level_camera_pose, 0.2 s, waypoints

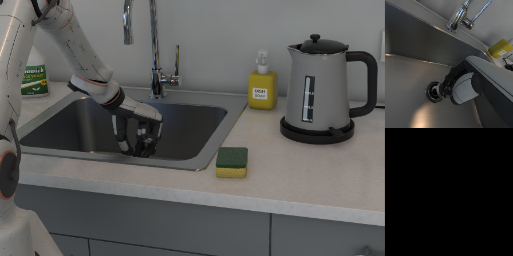R -170 697 1566, 0 100 0, 72 0 69, 8, tips 21 51 176, 34 78 177, 8 83 178, -14 61 79, -31 60 72. Camera 1514, -1 37 93, 100 3 0
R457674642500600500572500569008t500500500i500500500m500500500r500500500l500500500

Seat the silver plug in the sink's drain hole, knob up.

R455684644500600501573500568000t500516495i498494498m500490496l501499500
